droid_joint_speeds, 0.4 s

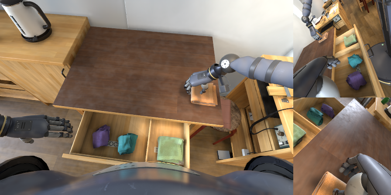R joints 70 53 -103 88 103 -43 -57, 485 -251 861, -4 -18 -98, 17 97 -18, 42, tips 15 18 124, 21 76 125, 4 76 125, -13 76 122, -28 78 109. L joints 42 108 -86 128 126 -36 -93, 230 350 963, 0 0 -100, -18 98 0, 96, tips 15 22 118, 21 -115 119, 4 -115 120, -12 -116 116, -28 -113 96. Torso joints 805. Base. Head 0 62. Camera 115 0 1497, 47 0 -88, 0 -100 0

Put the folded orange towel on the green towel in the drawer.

[-0.06, -0.12, 0.07, -0.25, 0.11, -0.05, -0.17, 0.56, 0.000, 0.000, 0.000, 0.000, 0.000, 0.000, 0.000, 0.000, 0.000, 0.000, 0.000, 0.000, 0.000, 0.000, 0.000, 0.00, 0.00, 0.00, 0.00, 0.00, 0.00, 0.00, 0.00, 0.000, 0.000, 0.000, 0.000, 0.000, 0.000, 0.000, 0.000, 0.000, 0.000, 0.000, 0.000, 0.000, 0.000, 0.000, 0.000, 0.000, 0.000, 0.000, 0.00, 0.00]
